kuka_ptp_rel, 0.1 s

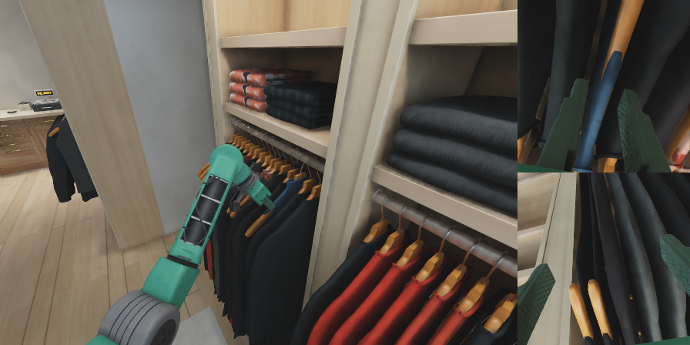R joints 3 -44 80 95 57 -142 54, 410 -250 1301, 38 0 -93, 0 100 0, 104. L joints 35 25 45 53 58 -116 10, 603 562 1343, 57 0 -82, 0 100 0, 29. Torso joints 542. Base. Head 57 29. Camera 249 77 1792, 47 74 -48, 84 -54 0

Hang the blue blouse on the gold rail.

L: PTP_REL {A1 -0.07, A2 0.16, A3 -0.27, A4 -0.16, A5 -0.26, A6 0.41, A7 -0.25}
